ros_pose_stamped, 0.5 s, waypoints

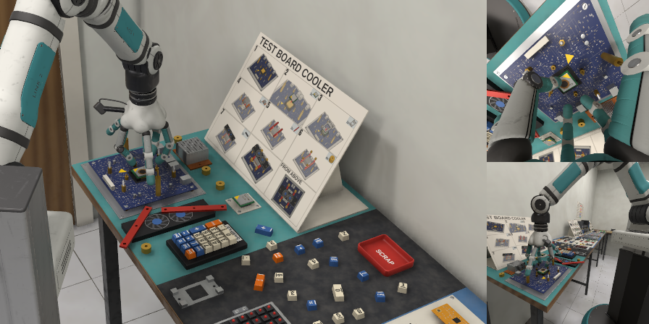R 580 -175 61, 0 0 -100, 53 -85 0, 46, tips 0 -30 147, 113 -37 129, 18 26 147, -18 25 148, -113 -36 129. Base. Camera -953 -409 1085, 83 1 -56, 3 -100 4
pose: {position: {x: 0.5800, y: -0.1747, z: 0.0610}, orientation: {x: -0.961, y: -0.276, z: 0.000, w: 0.002}}
gripper: {position: 0.0456}
thumb: {thumb_x: 0.0000, thumb_y: -0.0301, thumb_z: 0.1466}
index: {index_x: 0.1129, index_y: -0.0366, index_z: 0.1288}
middle: {middle_x: 0.0182, middle_y: 0.0257, middle_z: 0.1475}
ring: {ring_x: -0.0182, ring_y: 0.0249, ring_z: 0.1477}
little: {little_x: -0.1126, little_y: -0.0365, little_z: 0.1289}
base: {forward: 0.0000, left: 0.0000, turn_left: 0.000}

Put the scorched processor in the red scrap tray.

pose: {position: {x: 0.5799, y: -0.1746, z: 0.0610}, orientation: {x: -0.961, y: -0.276, z: 0.000, w: 0.002}}
gripper: {position: 0.0279}
thumb: {thumb_x: 0.0000, thumb_y: -0.0281, thumb_z: 0.1465}
index: {index_x: 0.1129, index_y: -0.0367, index_z: 0.1287}
middle: {middle_x: 0.0112, middle_y: 0.0148, middle_z: 0.1470}
ring: {ring_x: -0.0110, ring_y: 0.0150, ring_z: 0.1471}
little: {little_x: -0.1127, little_y: -0.0364, little_z: 0.1288}
base: {forward: 0.0001, left: 0.0000, turn_left: 0.000}
